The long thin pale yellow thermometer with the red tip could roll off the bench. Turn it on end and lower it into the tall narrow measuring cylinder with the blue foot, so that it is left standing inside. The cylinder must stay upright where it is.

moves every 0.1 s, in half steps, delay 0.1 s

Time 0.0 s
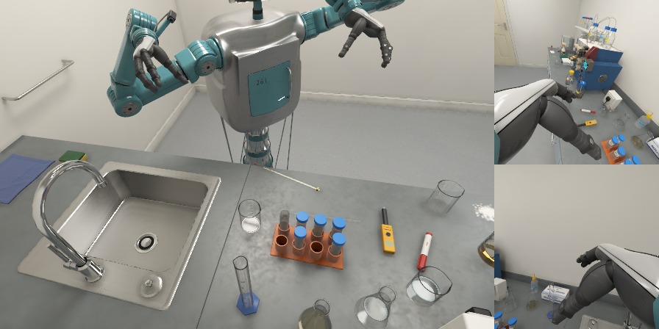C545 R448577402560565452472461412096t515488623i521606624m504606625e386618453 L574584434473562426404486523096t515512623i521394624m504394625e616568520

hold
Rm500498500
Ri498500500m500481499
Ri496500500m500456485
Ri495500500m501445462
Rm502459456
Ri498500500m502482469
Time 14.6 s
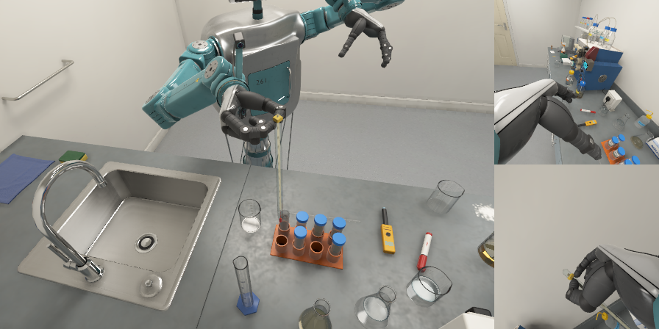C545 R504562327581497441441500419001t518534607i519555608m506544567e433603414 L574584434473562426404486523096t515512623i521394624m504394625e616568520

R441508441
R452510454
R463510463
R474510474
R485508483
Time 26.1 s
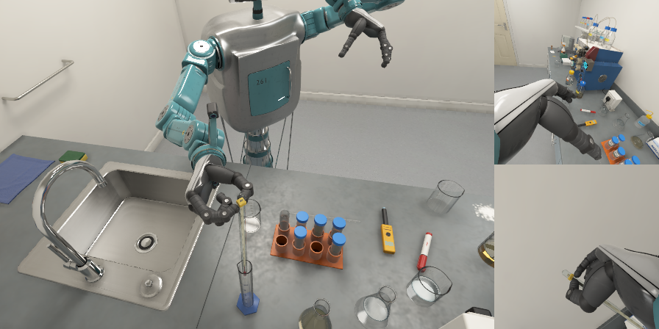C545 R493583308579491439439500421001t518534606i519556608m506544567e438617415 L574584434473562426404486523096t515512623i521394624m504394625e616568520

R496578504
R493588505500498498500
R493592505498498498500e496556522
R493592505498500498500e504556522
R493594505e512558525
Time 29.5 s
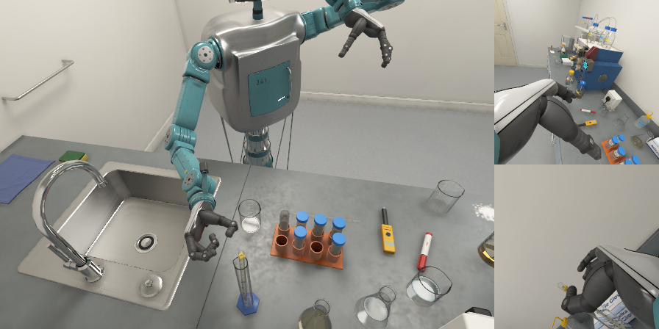C545 R477624320578488439438500421024t516520607i516574608m506543574e427647433 L574584434473562426404486523096t515512623i521394624m504394625e616568520

R457482534
R467486527
R478492516
hold
R498498502
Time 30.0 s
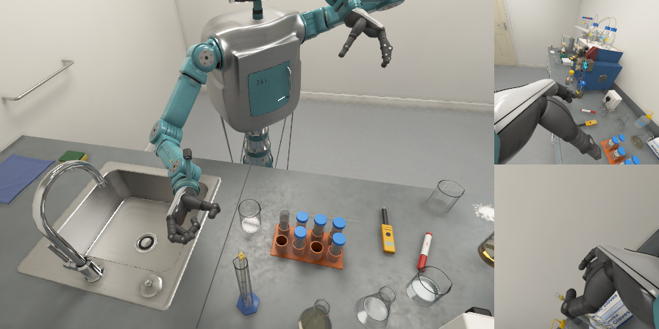C545 R470621327578488439439500421029t516517607i516577607m506543574e417646438 L574584434473562426404486523096t515512623i521394624m504394625e616568520

R500500500
hold
hold
hold
hold
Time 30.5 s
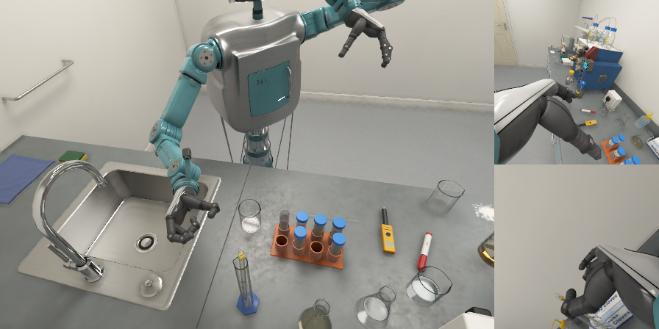C545 R469621327578488439439500421029t516517607i516577607m506543574e417646438 L574584434473562426404486523096t515512623i521394624m504394625e616568520

hold
hold
hold
hold
hold
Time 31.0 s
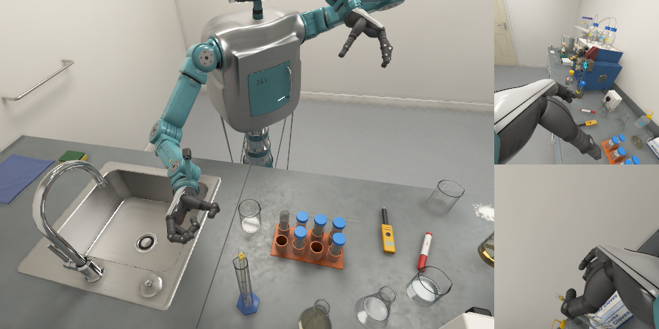C545 R469621327578488439439500421029t516517607i516577607m506543574e417646438 L574584434473562426404486523096t515512623i521394624m504394625e616568520

done
